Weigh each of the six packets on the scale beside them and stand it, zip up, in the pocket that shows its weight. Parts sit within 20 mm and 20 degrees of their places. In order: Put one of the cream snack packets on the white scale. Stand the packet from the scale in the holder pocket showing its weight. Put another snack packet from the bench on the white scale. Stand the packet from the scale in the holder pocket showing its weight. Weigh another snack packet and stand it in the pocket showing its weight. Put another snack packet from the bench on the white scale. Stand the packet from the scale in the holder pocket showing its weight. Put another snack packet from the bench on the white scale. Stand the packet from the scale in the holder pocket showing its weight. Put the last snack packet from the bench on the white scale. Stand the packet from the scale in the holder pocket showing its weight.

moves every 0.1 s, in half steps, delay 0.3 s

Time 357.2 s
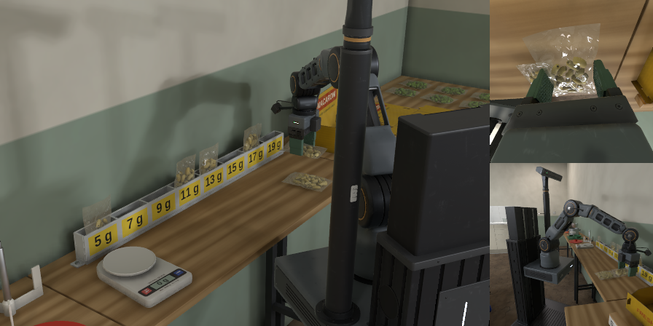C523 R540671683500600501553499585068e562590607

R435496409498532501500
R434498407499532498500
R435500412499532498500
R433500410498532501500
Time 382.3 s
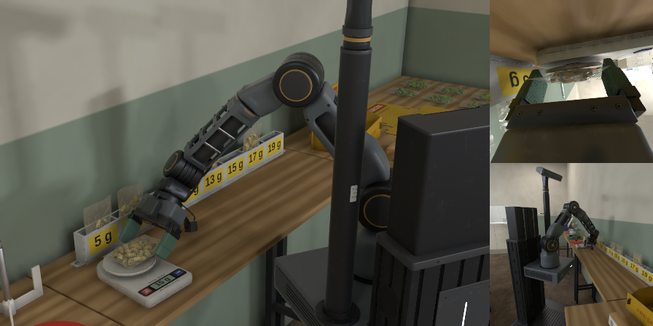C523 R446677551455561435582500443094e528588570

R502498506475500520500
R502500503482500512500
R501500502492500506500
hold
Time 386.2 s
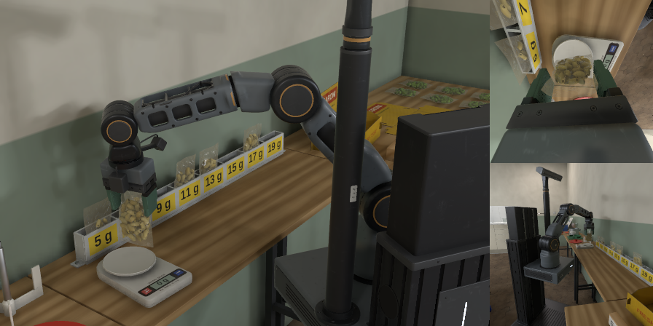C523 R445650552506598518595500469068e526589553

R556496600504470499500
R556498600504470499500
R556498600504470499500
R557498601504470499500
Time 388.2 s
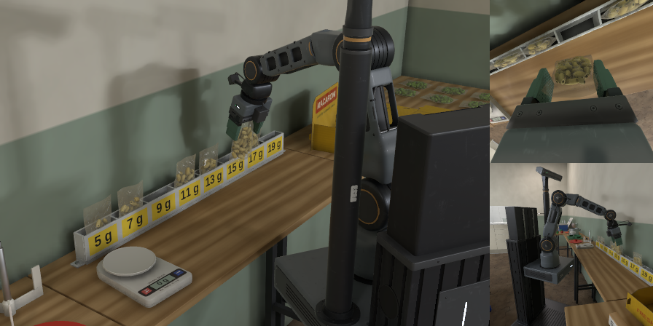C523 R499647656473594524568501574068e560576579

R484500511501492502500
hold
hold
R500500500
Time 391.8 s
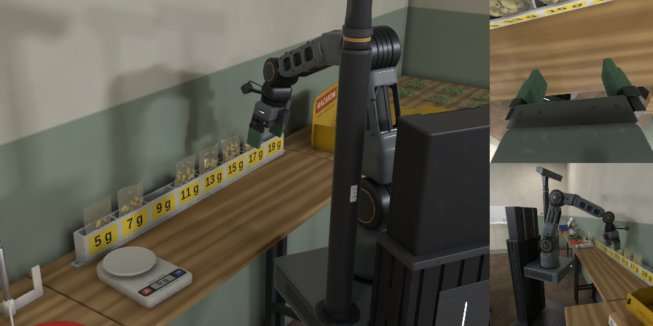C523 R513651650480597514557500582094e565574576

hold
hold
hold
hold
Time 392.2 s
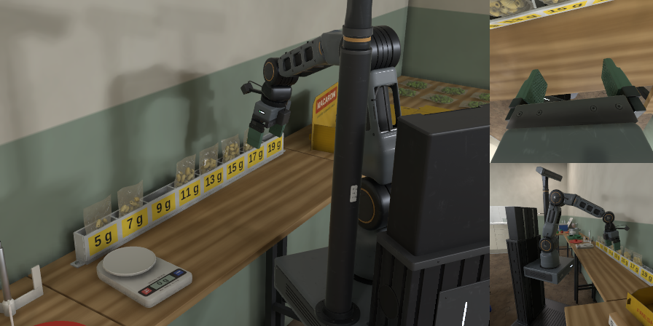C523 R513651650480597514557500582094e565574576

hold
hold
hold
hold
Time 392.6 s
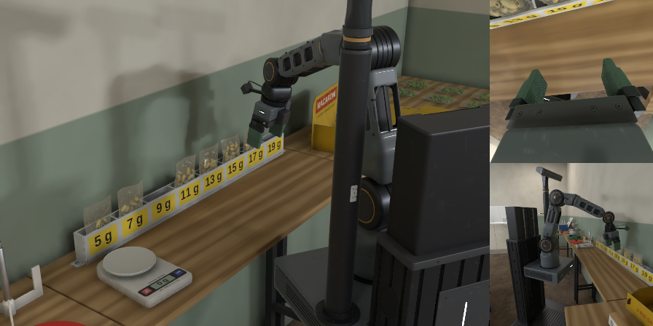C523 R513651650480597514557500582094e565574576

done
